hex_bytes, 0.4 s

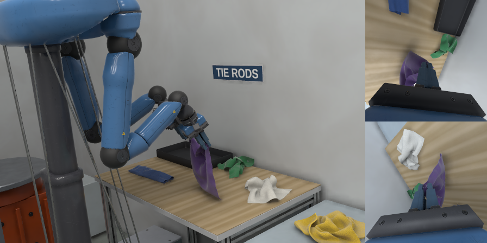R 48 457 1608, 40 88 27, -81 48 -34, 10. L -34 451 1766, 41 87 26, 68 -49 55, 3. Base. Camera 1544, -2 22 98, 100 9 0

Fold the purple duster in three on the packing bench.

6265C565AA917705E9F1F9D699E5EC57685183DFFF800800800
